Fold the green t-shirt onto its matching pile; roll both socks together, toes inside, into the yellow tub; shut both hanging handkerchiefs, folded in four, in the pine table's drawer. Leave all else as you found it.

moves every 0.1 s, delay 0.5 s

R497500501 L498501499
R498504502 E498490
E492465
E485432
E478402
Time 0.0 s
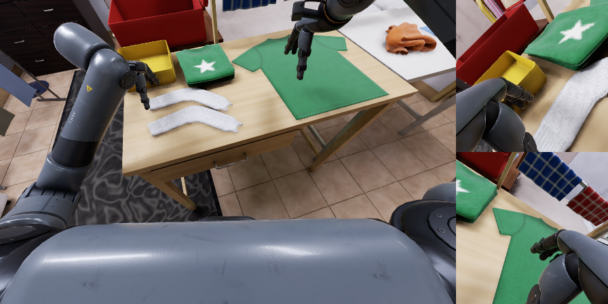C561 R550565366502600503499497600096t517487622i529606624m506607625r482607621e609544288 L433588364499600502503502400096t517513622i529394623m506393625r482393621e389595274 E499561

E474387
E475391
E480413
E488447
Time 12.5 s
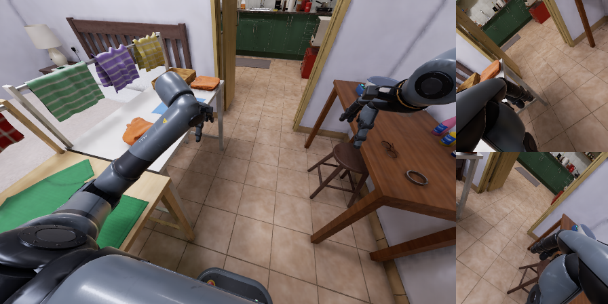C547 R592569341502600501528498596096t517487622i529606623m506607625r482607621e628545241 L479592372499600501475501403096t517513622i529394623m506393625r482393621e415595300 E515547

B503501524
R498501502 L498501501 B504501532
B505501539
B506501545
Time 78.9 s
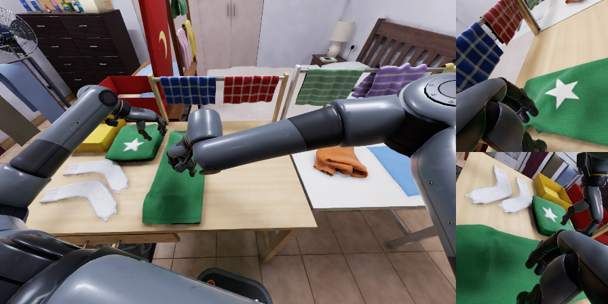C547 R469600332503600498416503554036t517520624i526573624m506573624r485574621e574529298 L428603377502600501424503435037t516480624i526427625m506426625r485426621e385576278 E515547

R500501500
hold
R500499500 L500500500
R500494500e499493500 L500495500e500493501
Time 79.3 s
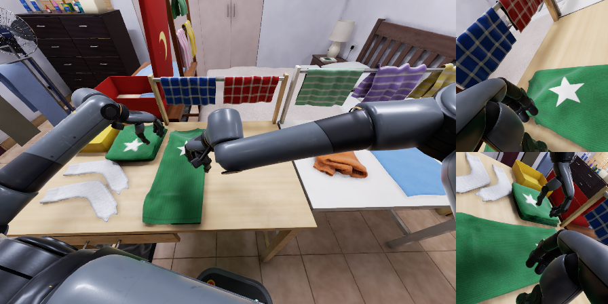C547 R479599336500600500427500568040t517519624i526575624m506575624r485575621e583529296 L427602372500600500442500418040t516481624i526425625m506425625r485425621e383575272 E515547

R500486500e500485500 L500487500e500485500
R500480499e500480500 L500480500e500479500
R500478499e500478500 L500477499e500478501
R501478500e500479500 L500478499e500478500
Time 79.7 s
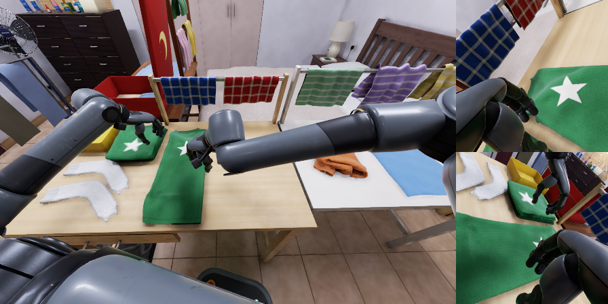C547 R480599336500600500428500569040t517519624i526575624m506575624r485575621e583530296 L428602372500600501444501417040t516482624i526425625m506425625r485425621e383575271 E515547

R501483500e500483500 L500483500e500482500
R500492500 L500492500e500490500
Le500498500
hold
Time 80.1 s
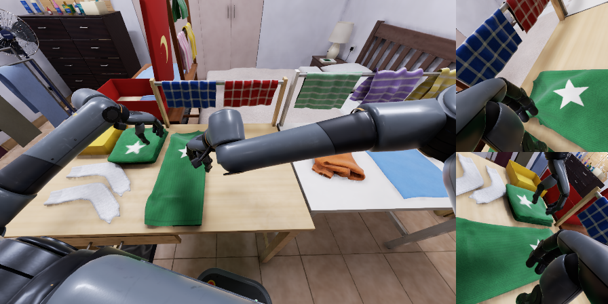C547 R480599336500600500428500569040t517518624i526575624m506575624r485575621e583529295 L428602372500600501444501417040t516482624i526425625m506425625r485425621e383575271 E515547

hold
hold
hold
B499500496
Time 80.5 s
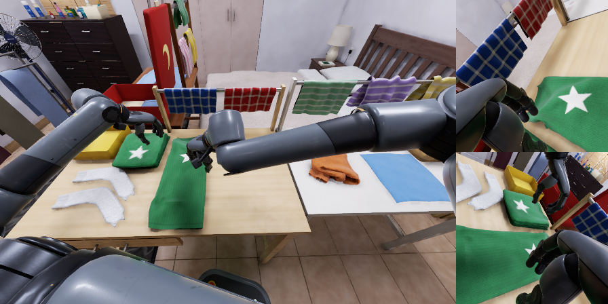C547 R480599336500600500428500569040t517518624i526575624m506575624r485575621e583529296 L427602372500600501444501417040t516482624i526425625m506425625r485425621e383575271 E515547

B498500487
B496500476
L502499500 B495500465
R502499499 B493500455
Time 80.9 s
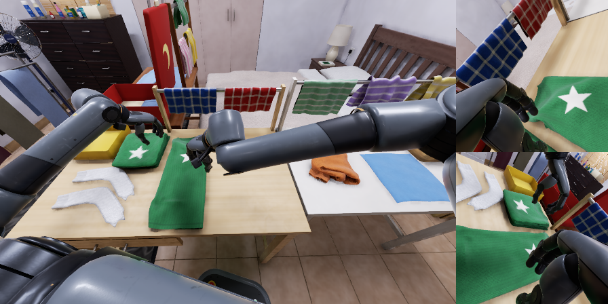C547 R480599336500600500428500569040t517518624i526575624m506575624r485575621e583529296 L427602372500600501444501417040t516482624i526425625m506425625r485425621e383575271 E515547

L502499500 B492500446
R501500500 B491501439
R501500500 L501500500 B490501433
B488501429
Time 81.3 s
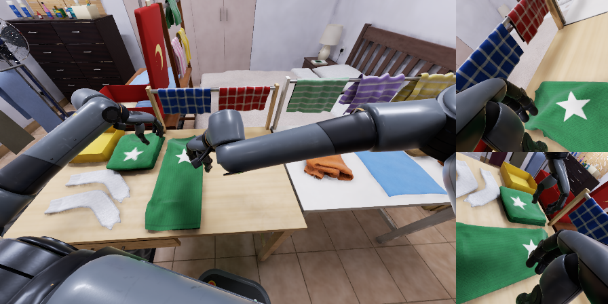C547 R480599336500600500428500569040t517518624i526575624m506575624r485575621e583529297 L428602372500600501444501417040t516482624i526425625m506425625r485425621e383575269 E515547

L501499500 B488501425
B488501422
B487501421
B487501422
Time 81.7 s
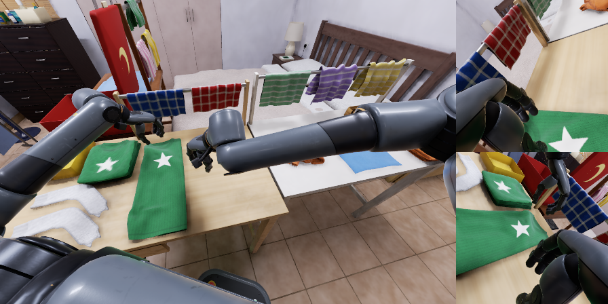C547 R480599336500600500428500569040t517518624i526575624m506575624r485575621e582529298 L428602372500600501444501417040t516482624i526425625m506425625r485425621e382575268 E515547

B488501423
B489501427
B490501432
B490501439
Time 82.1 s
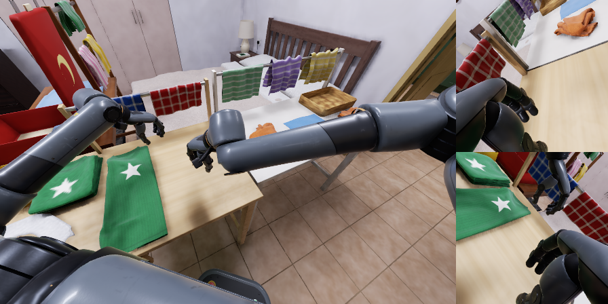C547 R480599336500600500428500569040t517518624i526575624m506575624r485575621e581529299 L428602372500600501444501417040t516482624i526425625m506425625r485425621e382575268 E515547

L499500500 B491501446
B493501455
L499500499 B495500465
R499500500 B496500474
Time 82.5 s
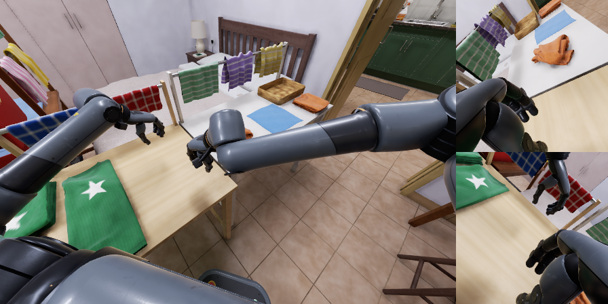C547 R480599336500600500428499569040t517518624i526575624m506575624r485575621e582529298 L428602372500600501444501417040t516482624i526425625m506425625r485425621e382575269 E515547

L499500500 B497500484
R498500500 L498500499 B498500494
B493500500
B482500501
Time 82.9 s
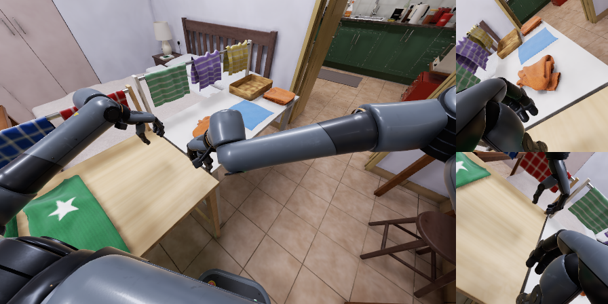C547 R480599336500600500428499569040t517518624i526575624m506575624r485575621e583529297 L428602372500600501444501417040t516482624i526425625m506425625r485425621e382575270 E515547

B469500501
B458500502
B450500502
R500499497500500500500 B443500501
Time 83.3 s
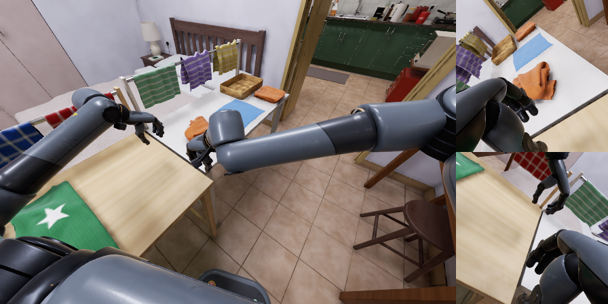C547 R480599336500600500428499569040t517518624i526575624m506575624r485575621e583529296 L427602372500600501444501417040t516482624i526425625m506425625r485425621e383575271 E515547

B439500501
B437500501
R500499499 B437500501
B440500501
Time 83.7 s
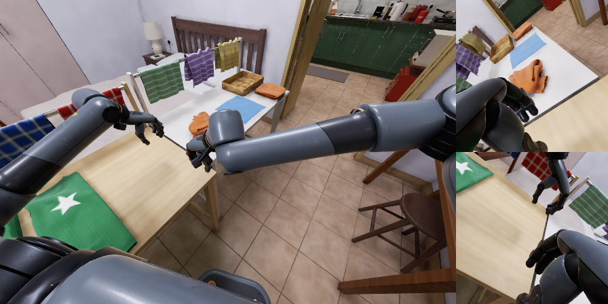C547 R480599336500600500428500569040t517518624i526575624m506575624r485575621e584529298 L428602372500600500444500417040t516482624i526425625m506425625r485425621e383575273 E515547

B446500500
B454500500
B464500500
B475500500
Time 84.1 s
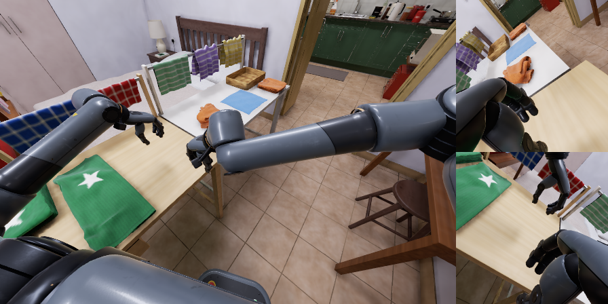C547 R480599336500600500428500569040t517518624i526575624m506575624r485575621e584529299 L428602372500600501444501417040t516482624i526425625m506425625r485425621e384575274 E515547

B487500500
B496500503
B499500510
B498500522
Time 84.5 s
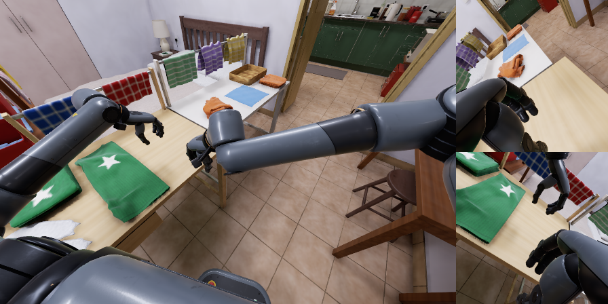C547 R480598336500600500428500569040t517518624i526575624m506575624r485575621e584529298 L428602372500600501444501417040t516482624i526425625m506425625r485425621e384575274 E515547

R499499499 L498499499 B495500534
B493500545
R497499498 L498499498 B492500554
L499500499 B491500562
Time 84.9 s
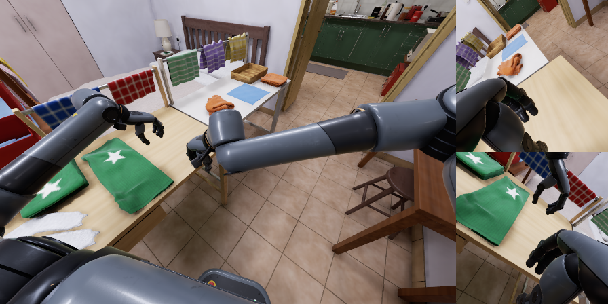C547 R480599336500600500428500569040t517518624i526575624m506575624r485575621e583529295 L428602372500600501444501417040t516482624i526425625m506425625r485425621e383575271 E515547

B490499568
B489499574
L499499498500499500500 B489499577
B488499579
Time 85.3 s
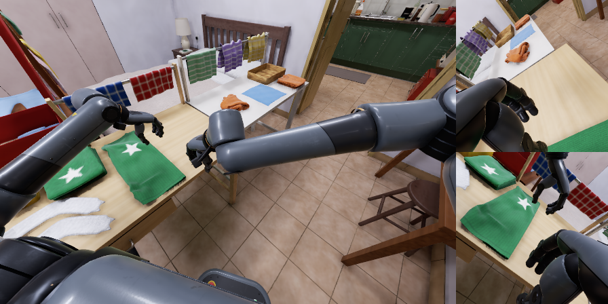C547 R480599336500600500428500569040t517518624i526575624m506575624r485575621e585529294 L427602372500600501444501417040t516482624i526425625m506425625r485425621e384575274 E515547

B488499578
B488499577
B489499573
B490499568
